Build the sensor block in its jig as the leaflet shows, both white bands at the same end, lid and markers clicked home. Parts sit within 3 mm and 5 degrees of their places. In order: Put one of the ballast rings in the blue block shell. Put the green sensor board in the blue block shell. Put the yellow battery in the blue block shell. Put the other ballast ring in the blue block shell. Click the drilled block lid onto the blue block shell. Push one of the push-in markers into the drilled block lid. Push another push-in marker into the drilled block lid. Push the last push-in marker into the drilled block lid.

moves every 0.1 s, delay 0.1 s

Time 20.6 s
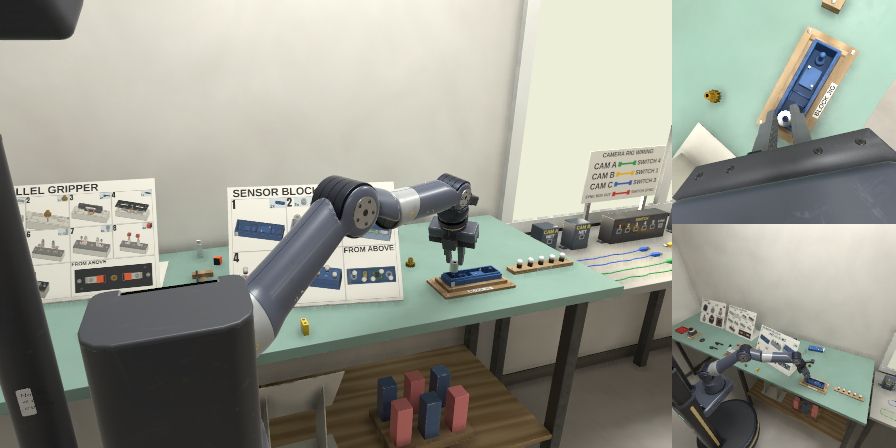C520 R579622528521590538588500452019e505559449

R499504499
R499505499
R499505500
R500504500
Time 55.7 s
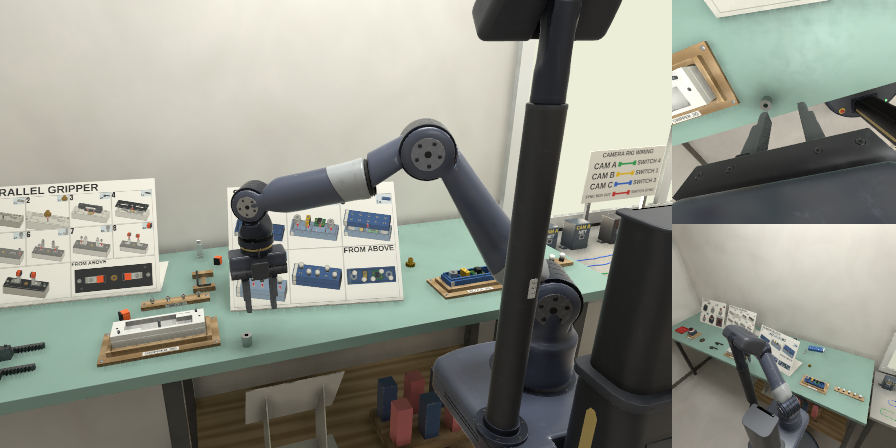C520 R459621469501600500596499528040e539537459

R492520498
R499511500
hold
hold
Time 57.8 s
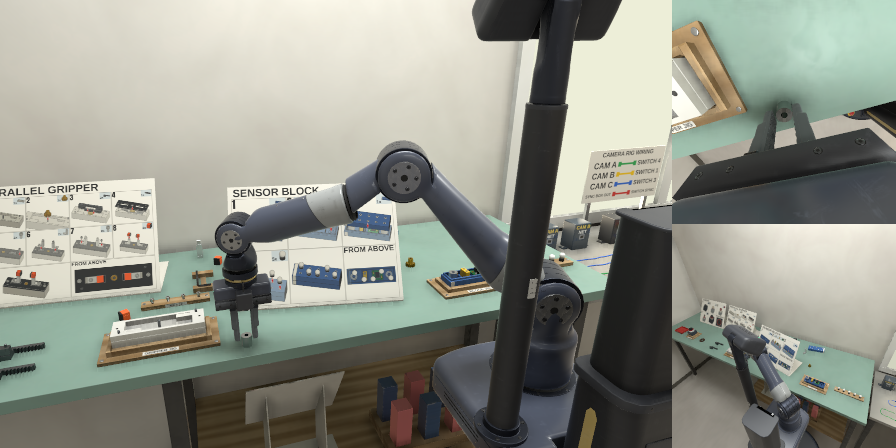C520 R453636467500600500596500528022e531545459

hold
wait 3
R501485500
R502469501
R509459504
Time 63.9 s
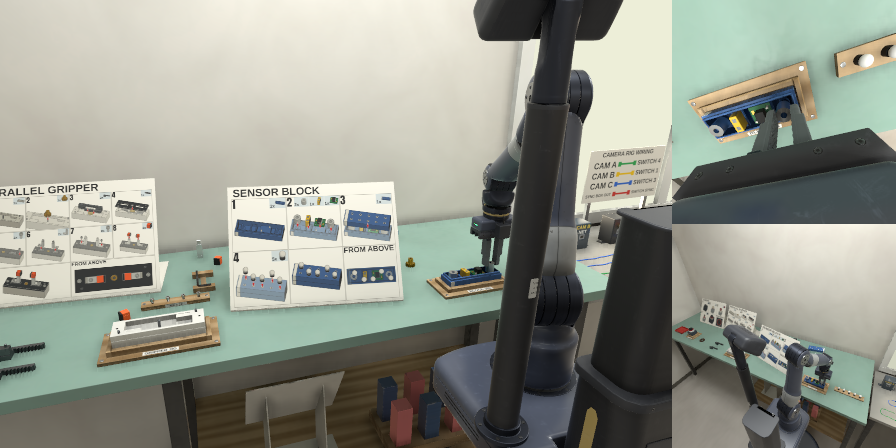C520 R603628536500600500596500528020e601515471

R500504500
R500505500
R500505500
R501504500
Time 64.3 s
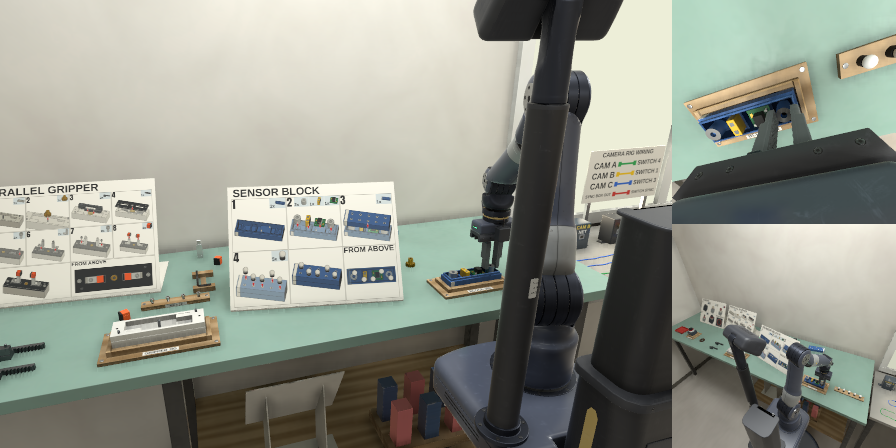C520 R603630536500600500596500528020e601516473

hold
hold
R500500500
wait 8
R500500500500500500510
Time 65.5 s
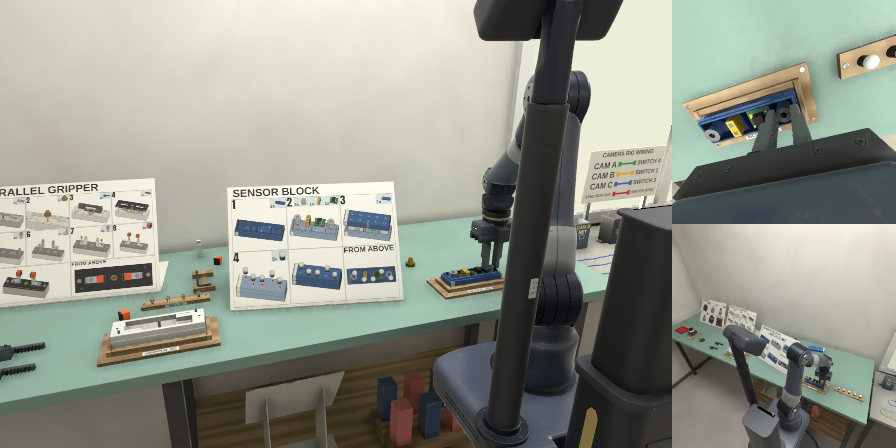C520 R603630536500600500596500528020e601516473

R500500500500500500508
hold
hold
R501500499
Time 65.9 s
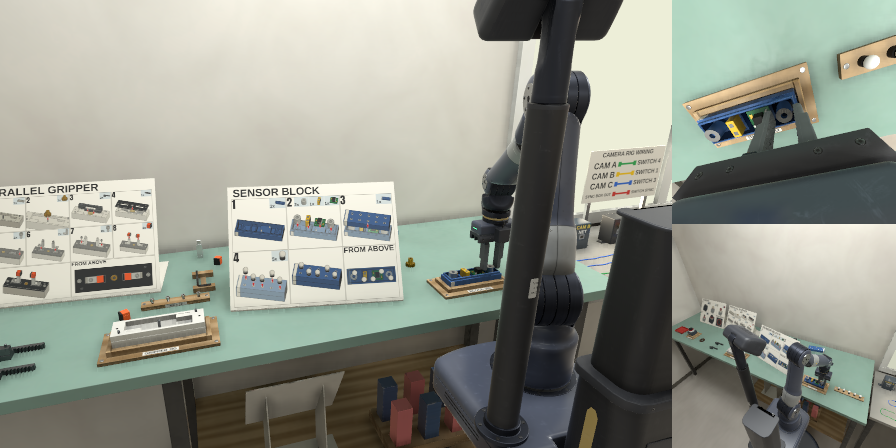C520 R603630537500600500596500528028e601516473

hold
R500500500
R500500500
hold
R500498500
R500493500e500493500
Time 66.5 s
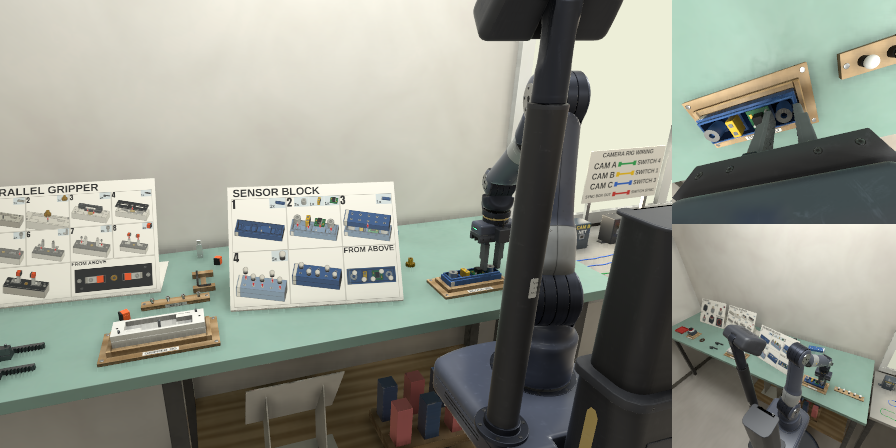C520 R603630536500600500596500528028e601516473

R500485500e500485500
R501479500e500480499
R501474499e500479496
R500476499e500479497
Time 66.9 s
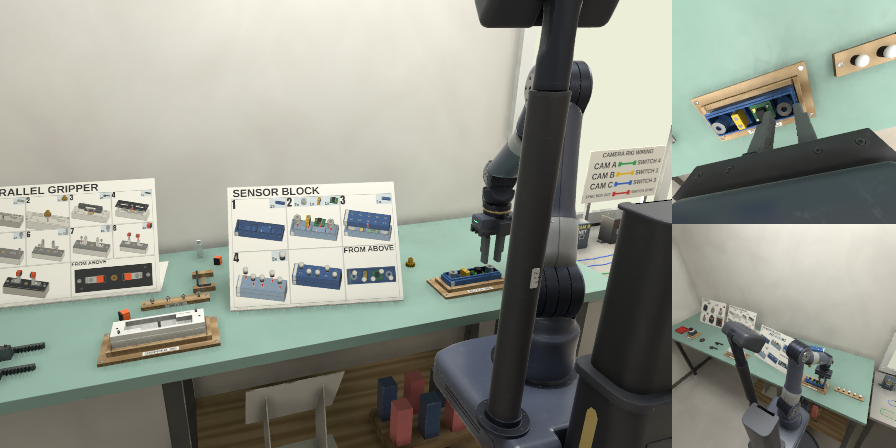C520 R603624537500600500596500528028e601510473

R500480500e500480500
R500482500e500481501
R501480500e500481500
R500481499e500480500
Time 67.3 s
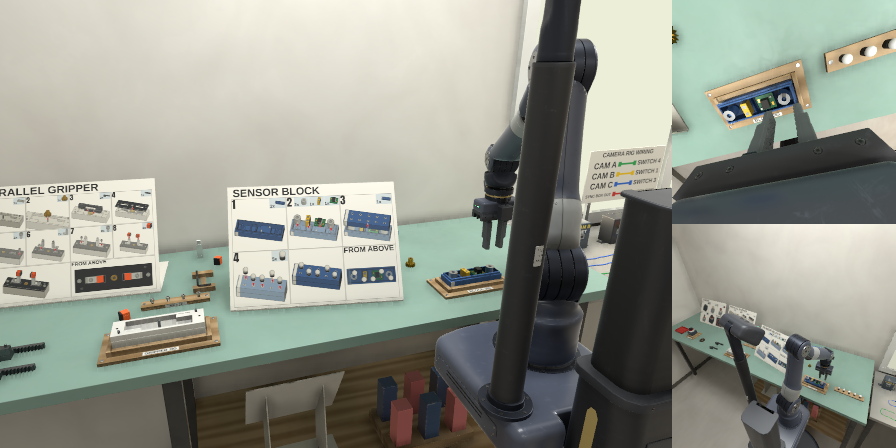C520 R603615537500600500596500528028e601502472

R500481499e500480500
R500481500e500480500
R501483500e500481502
R501488500e500482505
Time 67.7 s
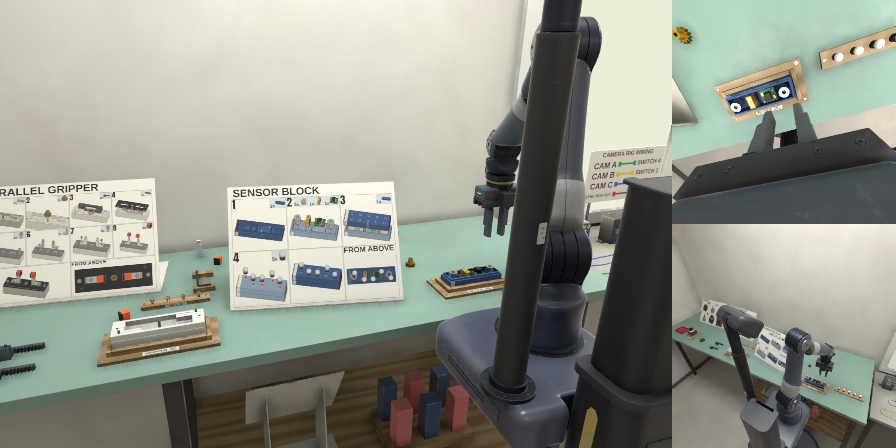C520 R603606536500600500596500528028e601493472

hold
R500499500
hold
hold
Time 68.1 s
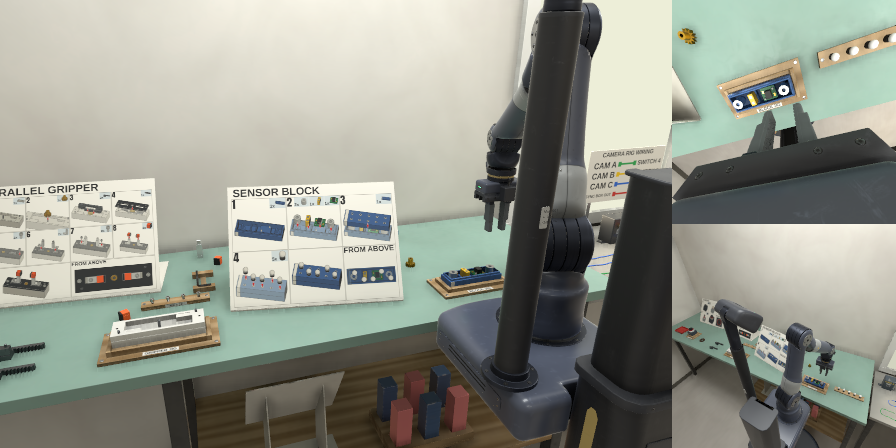C520 R603603536500600500596500528028e601488474

hold
R490502511500493500540
R480505523500484500500
R472508533500478500500
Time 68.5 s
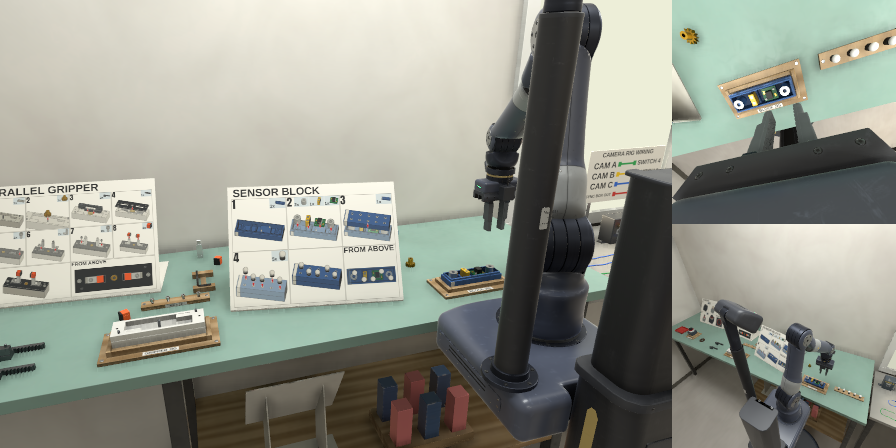C520 R602603538500600500595500531032e600489475

R468509538500475500500
R465509540500474500500
R465509540501474501500
R466509539501474501500
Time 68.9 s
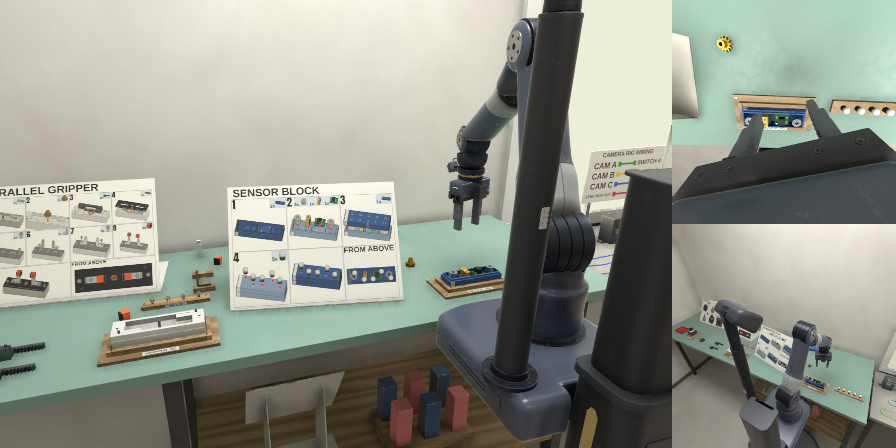C520 R588607554501600499577500563067e595494490

R465509540501473501500
R465509539500473500500
R466509540500474500500
R466509540501474501500
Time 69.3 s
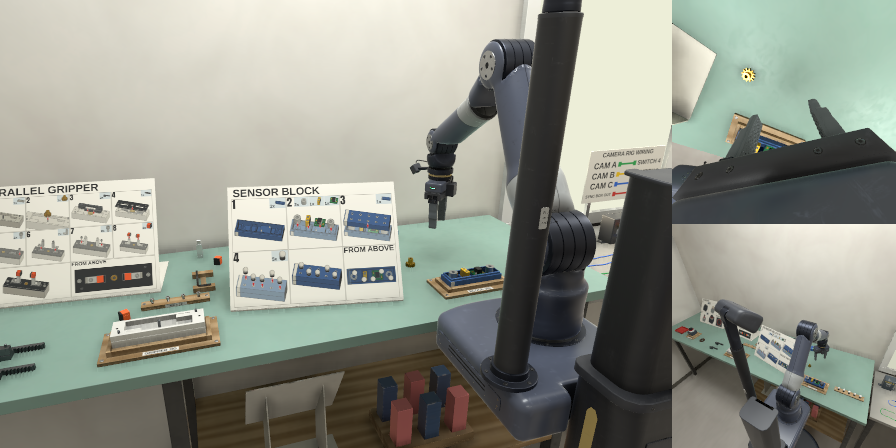C520 R572611571501600499546500589068e587503505

R466509540501473501500
R466509539500474501500
R466509539500474501500
R466509540501474501500
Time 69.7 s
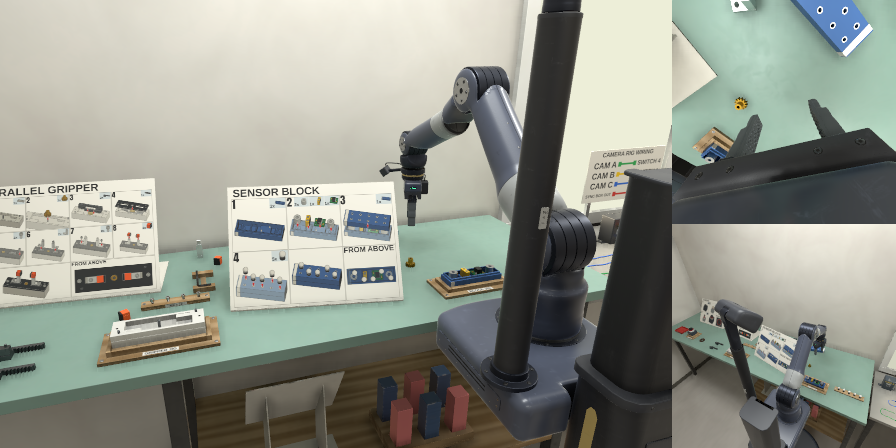C520 R558615587501600500512500599068e579517518

R466509539501474500500
R469511536501475500500
R473514531501477501500
R482518521501485501500
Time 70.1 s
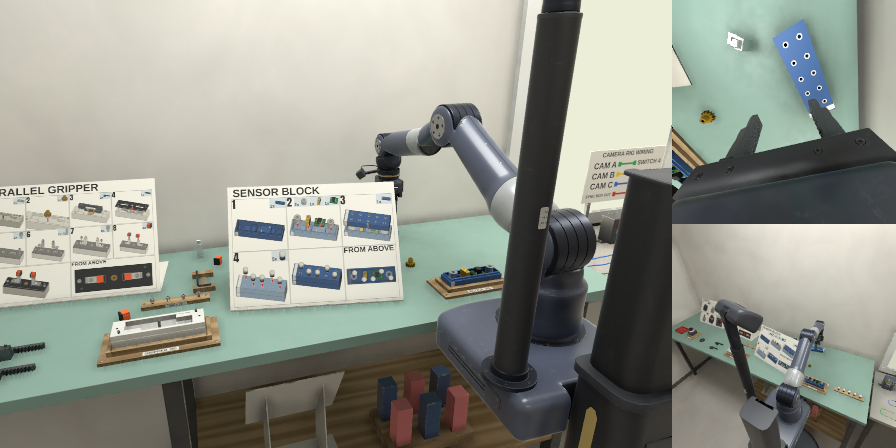C520 R543620604501600499473501596068e570539530

R491521510
R498514504
R500505501
hold
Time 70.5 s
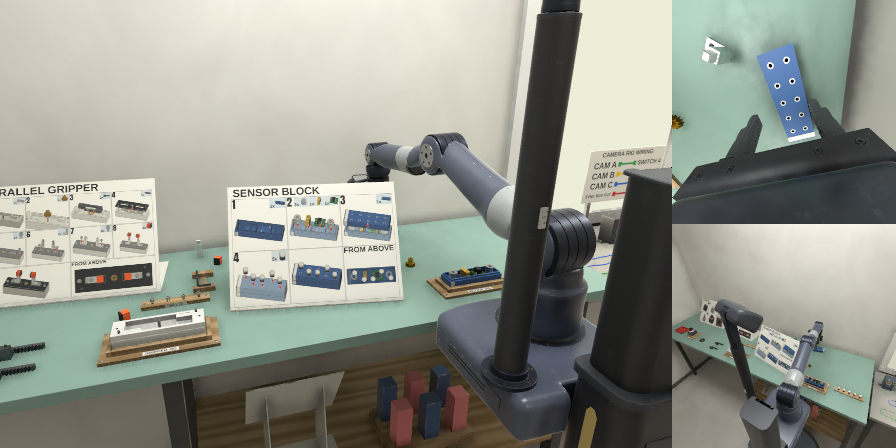C520 R536628612501600500456500590068e566554534

hold
hold
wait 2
R502498498
hold
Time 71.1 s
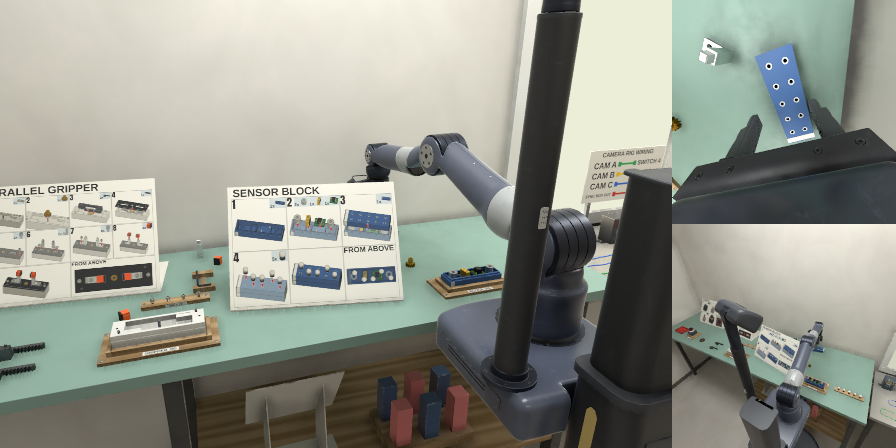C520 R536629612500600500456500590068e566554534

hold
R501499500
hold
R500502501
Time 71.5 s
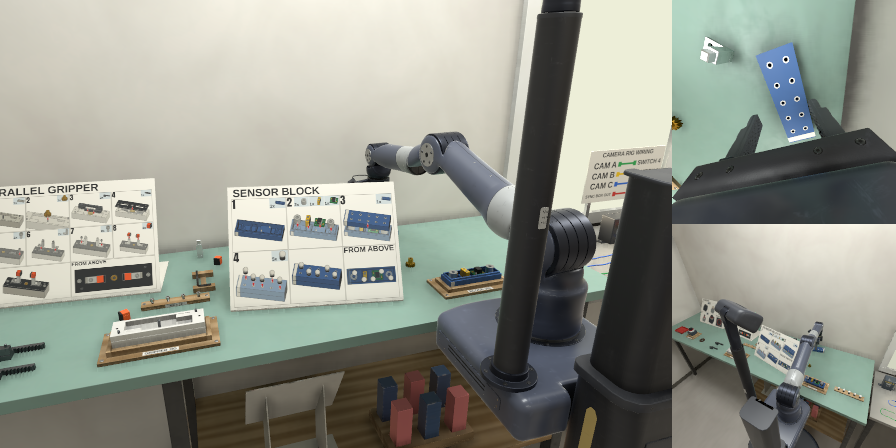C520 R536628612500600500456500590068e566553534

R497511505
R496519506
R497521504
R500515501
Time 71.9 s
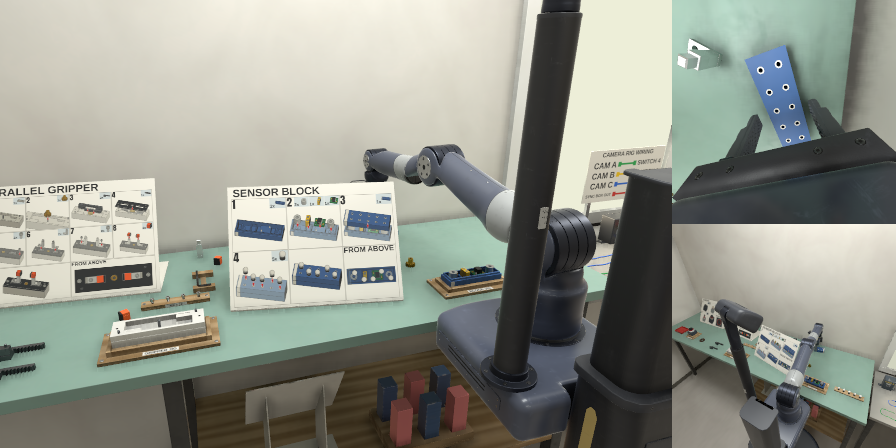C520 R535634614500600500456500590068e566561536

R501508499
R501502499
hold
hold
R501499499501500500460
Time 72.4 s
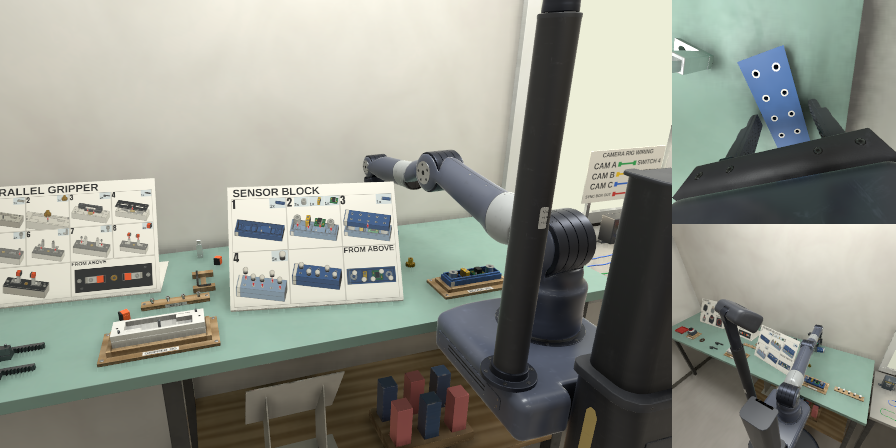C520 R534638614500600500456500590068e565564536

R501499499501500500460
R501499499500500500460
R501500499500500500460
R501500499500500500490
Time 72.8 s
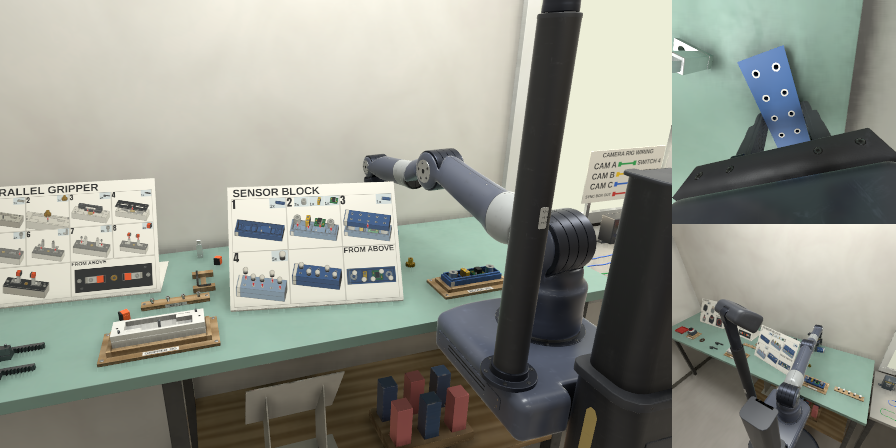C520 R534638614500600501456499590048e565563536

R501500499500500500490
R501500499500500500490
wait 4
R501485499
R501470498
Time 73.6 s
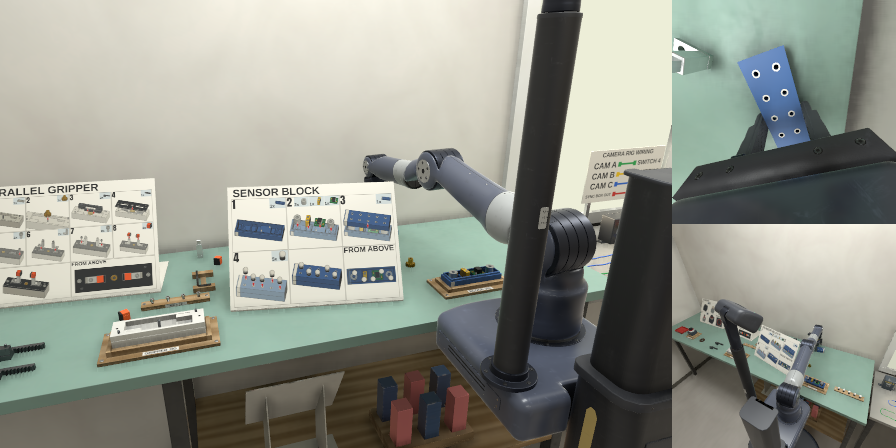C520 R534638614500600501456499590047e565563536

R504460493500503500500
R508461488499506500500
R511471484499514500500
R512485482499522500500
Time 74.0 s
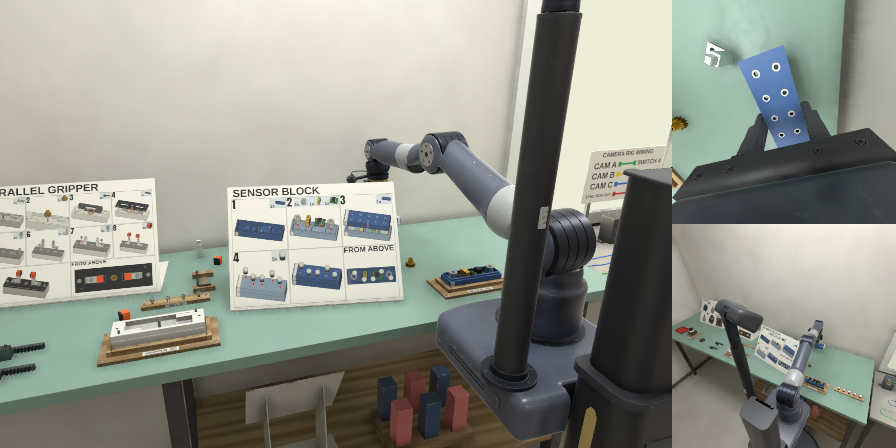C520 R536623611500600501460500592047e567550533

R513493479500526500500
R515496476500527500500
R517498475500526500500
R517499475500526500500
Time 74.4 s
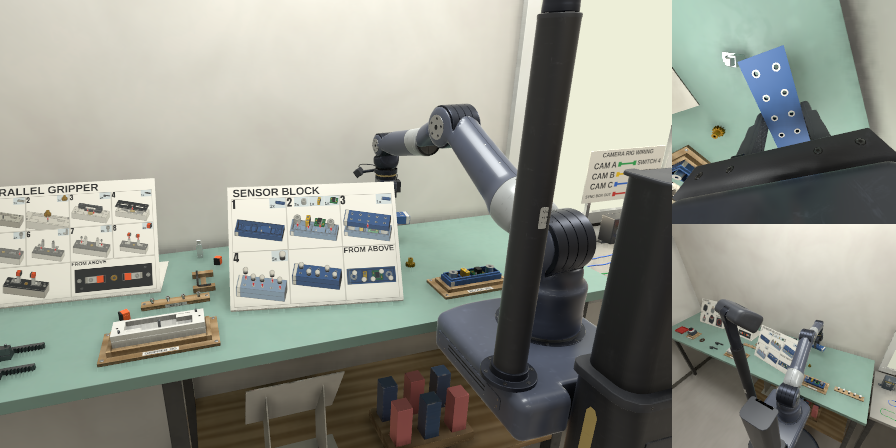C520 R542619603500600500496500600047e570534527

R516499475500526500500
R516498475500526500500
R516498475500526500500
R516499474499526499500
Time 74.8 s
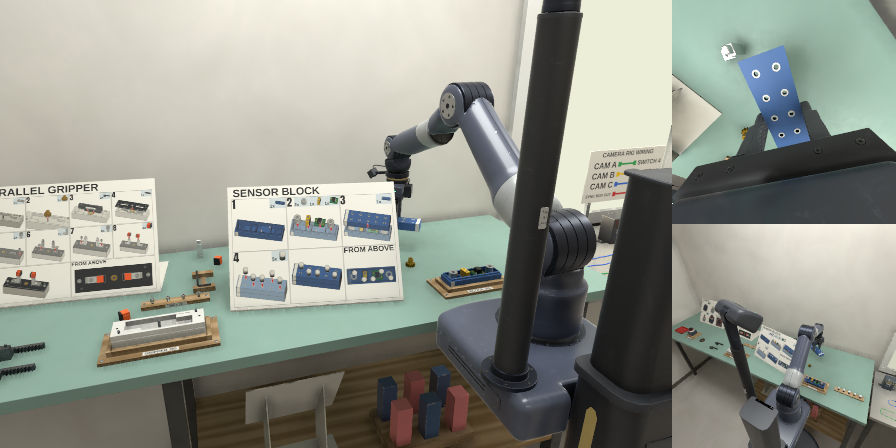C520 R548619594500600500531500595047e574522521

R516499474499526499500
R516499475500526500500
R517499475500527500500
R517499475500526500500
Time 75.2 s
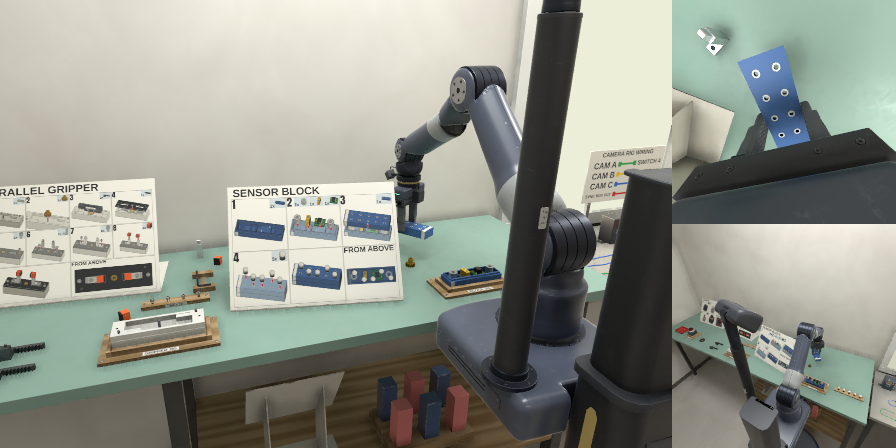C520 R555619581500600500569500572047e578514514

R516499475500526500500
R516499474500526500500
R516499475500526500500
R516499475500526500500
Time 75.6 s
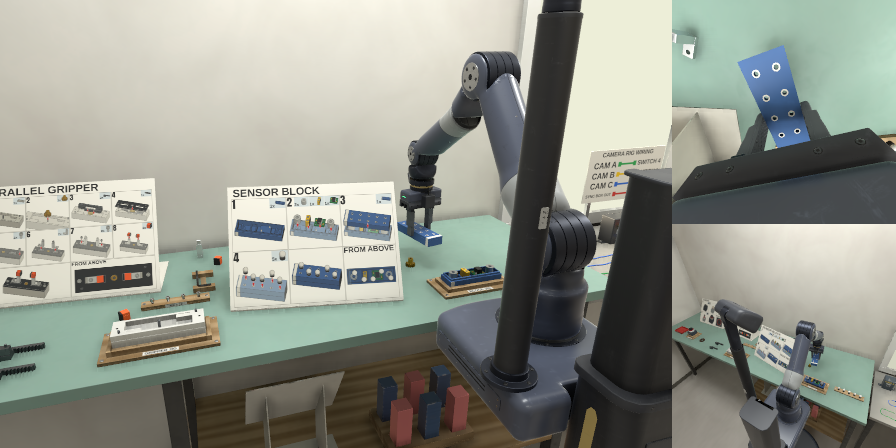C520 R563619571500600500592500539047e582507508

R516499475500526500500
R516499475500526500500
R516499475499526499500
R516499475499526499500
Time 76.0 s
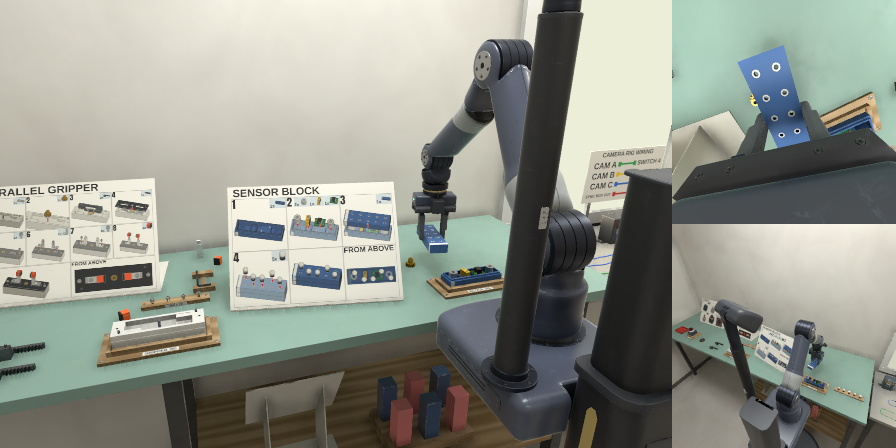C520 R570619560500600500600500500047e586501501

R516499475500526500500
R516499475500526500500
R516499474500526500500
R516499475500526500500
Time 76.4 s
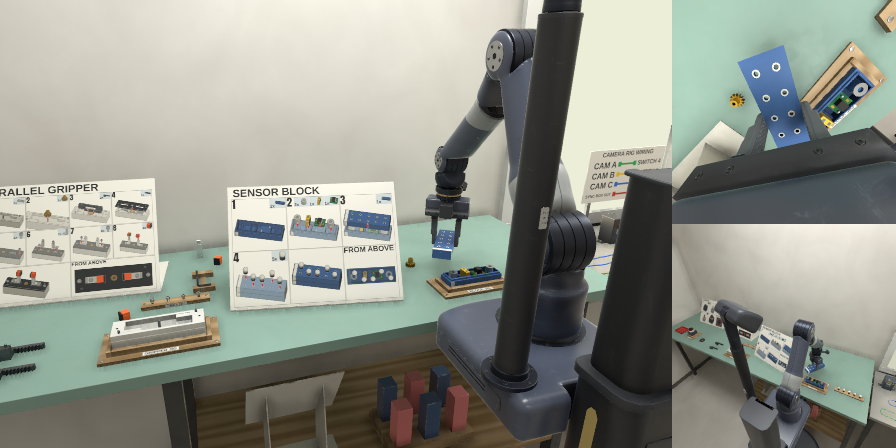C520 R577619549500600500592500461047e590497495

R516499475500527500500
R516500475500526499500
R516500475500526499500
R516499475500526500500
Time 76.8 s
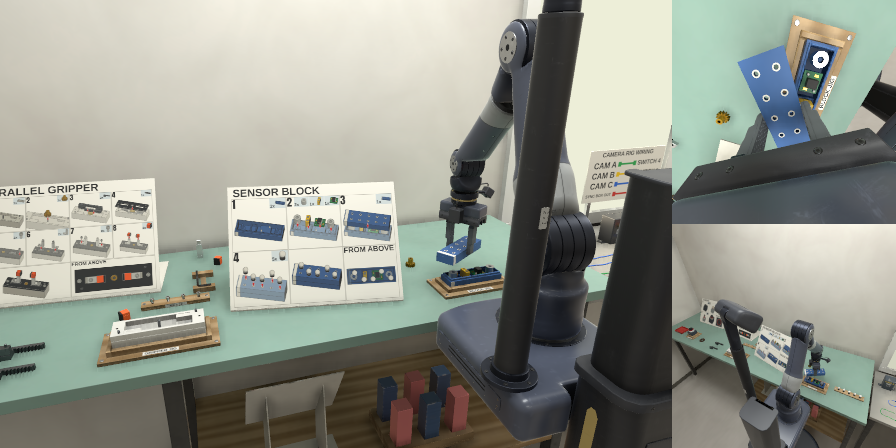C520 R584619539500600500569500428047e593493488

R516499476500525500500
R514501477499524500500
R510505484500517500500
R507509490500510499500
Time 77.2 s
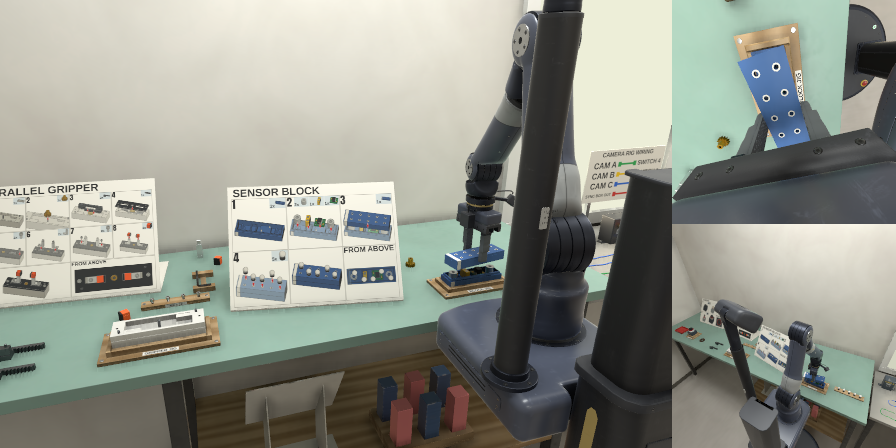C520 R590619528500600500537500407047e596491481

hold
R501502499500501500500
hold
hold
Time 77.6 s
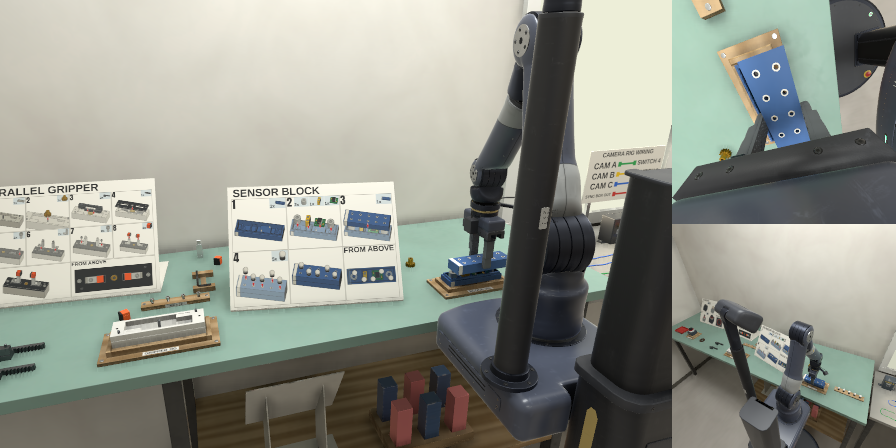C520 R592622526500600500528500404047e597491482

hold
hold
R500500500
hold
R500500500
R500500500
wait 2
R498504508
R496507516
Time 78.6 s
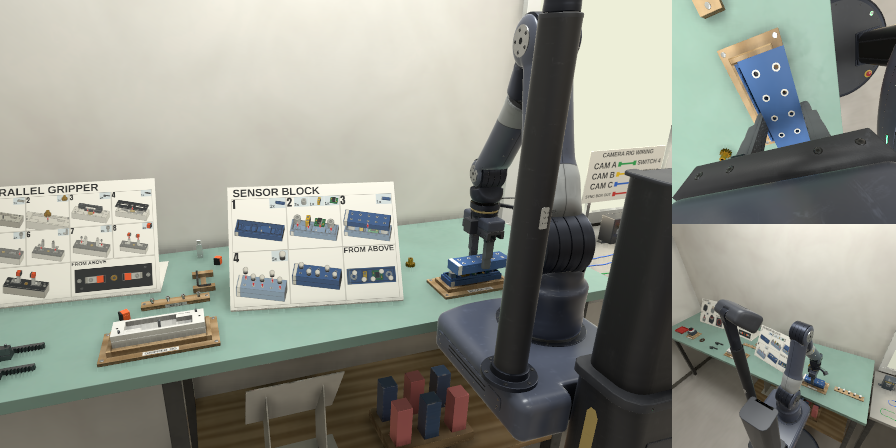C520 R592622526500600500528500404047e597491482

R496509516
R498509510
R499509506
R500508503
